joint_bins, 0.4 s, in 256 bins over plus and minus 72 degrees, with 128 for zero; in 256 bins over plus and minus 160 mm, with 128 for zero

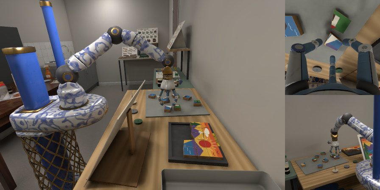R joints -31 52 -30 80 28 56 89, 597 117 67, -1 -1 -100, -8 -100 1, 61, tips 0 -38 147, 33 20 147, -33 19 147. Torso joints 589. Base. Camera 525 -754 448, -9 93 -35, 100 7 -6

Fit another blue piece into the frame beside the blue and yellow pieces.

130 132 131 128 130 124 126 95 128 133 128 124 125 128 132 125 128 128 128 128 128
